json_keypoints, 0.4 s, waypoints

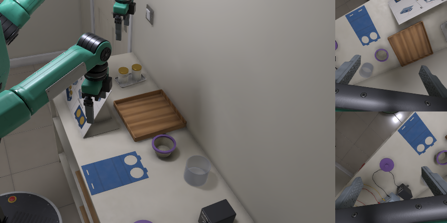R 570 -89 578, 0 0 -100, 0 100 0, 110. L 541 333 610, 0 0 -100, 0 100 0, 110. Base. Camera 844 -869 1318, -5 74 -67, 98 16 10
{"right": {"points": [570.6, -89.2, 698.1, 570.3, -154.3, 578.2, 570.4, -24.3, 578.0]}, "left": {"points": [541.1, 333.2, 729.9, 540.8, 398.0, 609.8, 540.9, 268.0, 610.0]}, "base": [0.0, 0.0, 0.000]}

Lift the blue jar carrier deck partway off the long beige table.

{"right": {"points": [569.6, -87.4, 685.5, 569.3, -132.4, 565.5, 569.4, -42.4, 565.5]}, "left": {"points": [545.4, 327.7, 716.5, 548.6, 372.2, 596.4, 541.2, 282.5, 596.7]}, "base": [0.1, 0.2, 0.000]}
